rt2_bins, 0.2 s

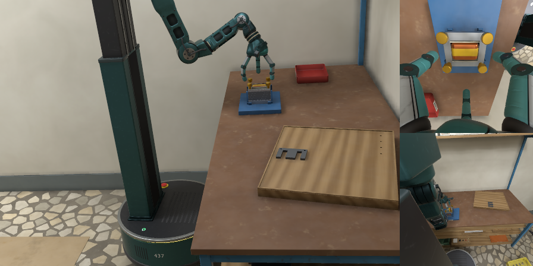R 466 86 132, -1 0 -100, -89 45 1, 116, tips 0 -68 153, 56 33 153, -56 33 153. Base. Camera 622 -1857 774, -20 88 -42, 98 18 -10

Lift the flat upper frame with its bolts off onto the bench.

0 129 128 128 128 128 128 44 128 128 128 128 128 128 128 128 128 128 128 128
